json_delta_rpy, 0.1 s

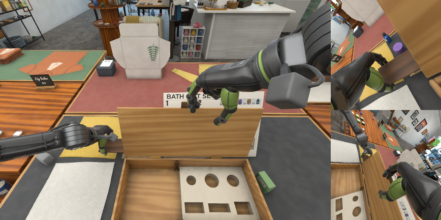R 350 -90 404, 9 6 -99, 66 75 10, 43, tips 15 17 124, 24 74 126, 6 76 125, -10 40 66, -22 39 59. L 484 249 83, 0 0 -100, -100 1 0, 64, tips 15 -7 125, 24 -87 126, 7 -87 125, -10 -42 56, -22 -42 51. Base. Head 0 43. Camera 106 0 640, 73 0 -68, 0 -100 0

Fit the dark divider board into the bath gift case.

{"right": {"position": {"x": 3.1, "y": 13.6, "z": -6.3}, "rotation": {"roll": 0.6, "pitch": -1.1, "yaw": 0.9}, "grip": 0.39, "thumb": {"thumb_x": 0.0, "thumb_y": -3.7, "thumb_z": 0.0}, "middle": {"middle_x": 0.0, "middle_y": -3.1, "middle_z": 0.0}}, "left": {"position": {"x": 1.0, "y": 20.3, "z": 5.3}, "rotation": {"roll": -0.5, "pitch": 0.0, "yaw": 0.0}, "grip": 0.52}}
